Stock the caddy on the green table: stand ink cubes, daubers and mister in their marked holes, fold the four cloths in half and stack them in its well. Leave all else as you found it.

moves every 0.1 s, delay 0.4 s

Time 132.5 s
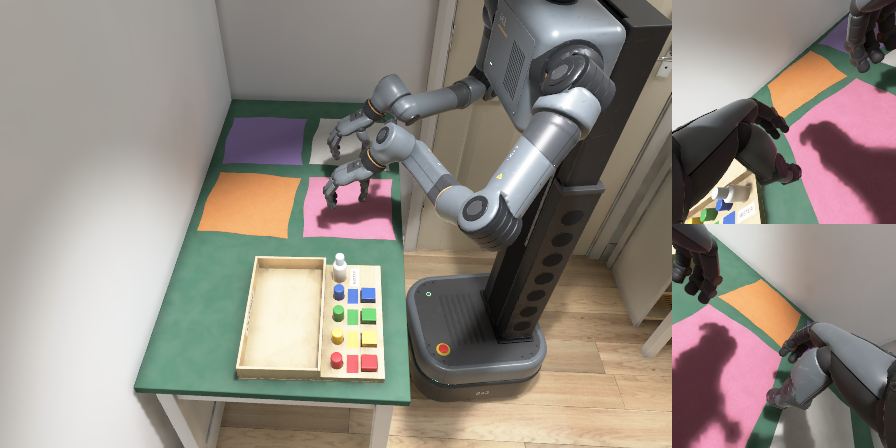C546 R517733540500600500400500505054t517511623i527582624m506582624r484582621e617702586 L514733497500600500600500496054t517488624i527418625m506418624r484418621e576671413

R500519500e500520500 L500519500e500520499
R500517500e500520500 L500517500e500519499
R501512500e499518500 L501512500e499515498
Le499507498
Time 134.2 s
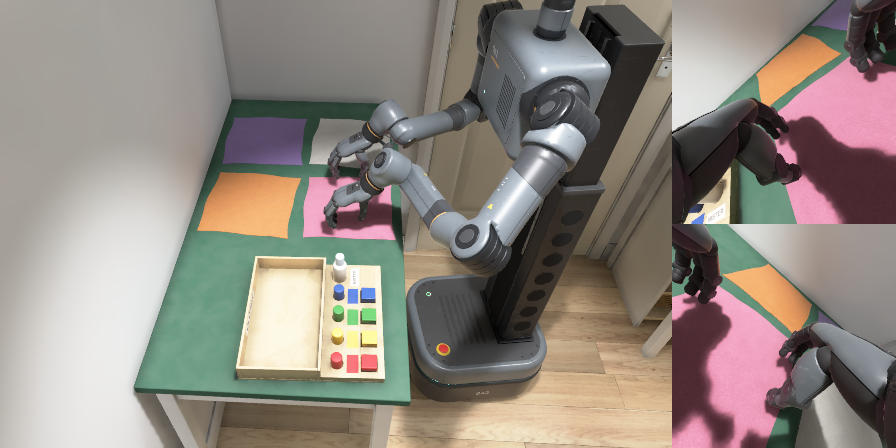C546 R517750540500600500400500505054t517511623i527582624m506582624r484582621e617720586 L514750497501600500600499496054t517488624i527418625m506418624r484418621e576689413

R501507500 L501506500500500499500
R501505500 L500504500
L500502501
hold
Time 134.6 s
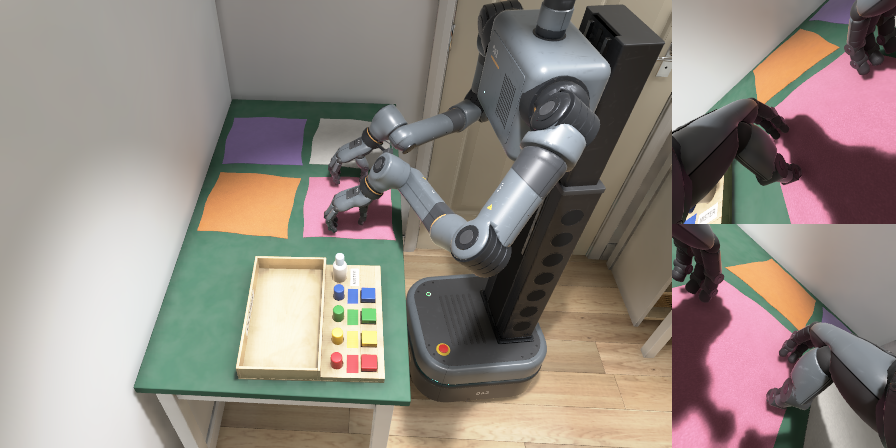C546 R517755540501600500400501505054t517511623i527582624m506582624r484582621e617720585 L514754497501600500600499496054t517488624i527418625m506418624r484418621e577690414

L500500500
hold
hold
R500501500 L500501500
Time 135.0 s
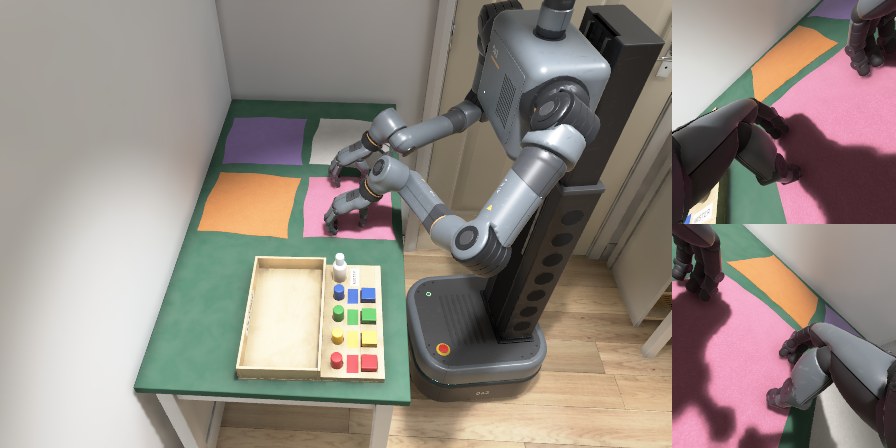C546 R517758540502600500400502505054t517511623i527582624m506582624r484582621e618720585 L514756497502600500600498496054t517488624i527418625m506418624r484418621e577691415

R500503500 L500503500
R500504500 L501504500
R500503500 L501504500
R500504500
hold
Rm500500501 L500504500
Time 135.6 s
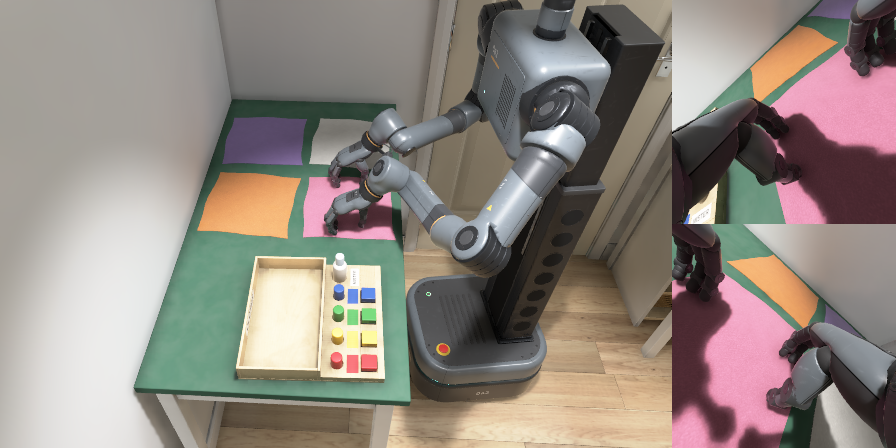C546 R517758540502600500400502505054t517511623i527582624m506582624r484582621e618720585 L514757497502600500600498496054t517488624i527418625m506418624r484418621e577691415

hold
Lm500500501
Rm500501501
Li500500501
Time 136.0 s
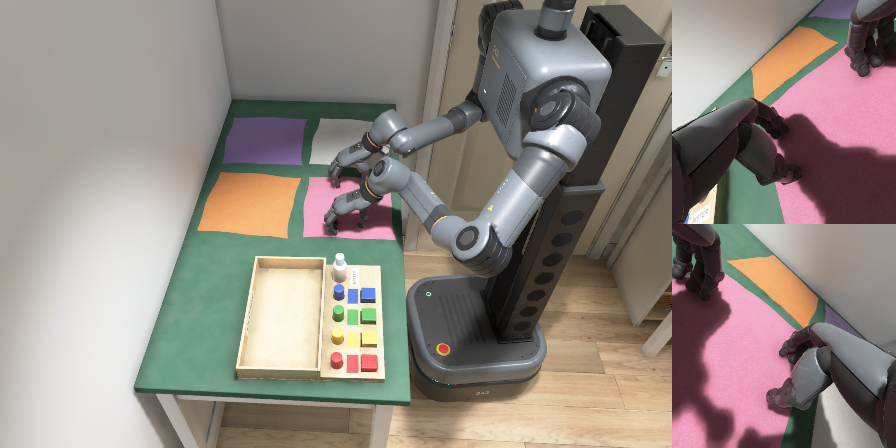C546 R517759540501600500400501505054t517511623i527582624m506582624r484582621e618720585 L514757497501600500600499496054t517488624i527418624m506418624r484418621e577691415

Rt500501500 L501505500
hold
R500504500
Rm500501501 Li500499500
L501505500500500499500
R500504500500499500500 L501504500500500500500
R500504500500499501500 L501504500500501501500
L501504500500501501500m500499500
R501504500500500501500m500502501 L500504500500500501500
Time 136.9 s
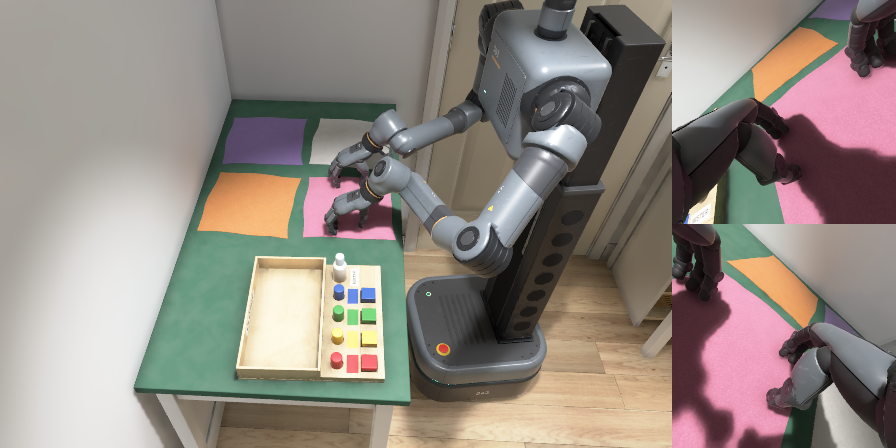C546 R517759540501600500400501505054t517511623i527582624m506582624r484582621e618720585 L514757497501600500600499496053t517488624i527419625m506418625r484418621e577691415

L500504500i500499499
R500504500500500501500t499501501 L500504500500500500500
Li500500499
Li500501500m500501500
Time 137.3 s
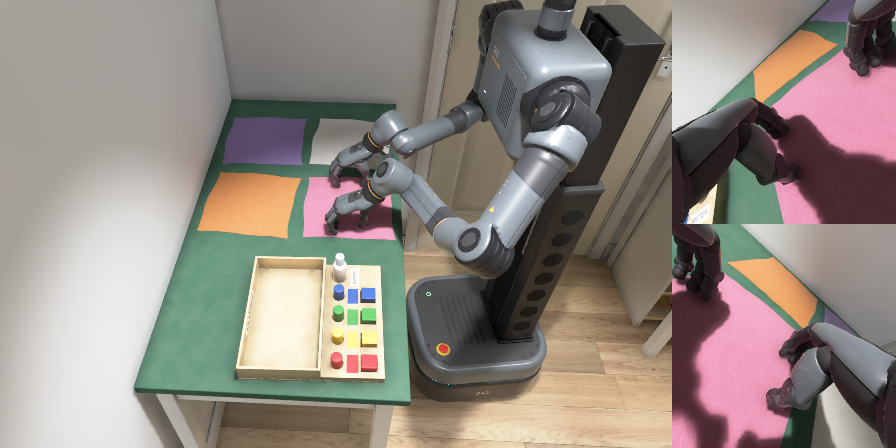C546 R517758540499600500400499505054t517511623i527582624m506582625r484582621e618720586 L515757497498600500600502495054t517488624i527418625m506418625r484418621e578692415

R500504500m500499499
hold
R499504501
Rt501499500
hold
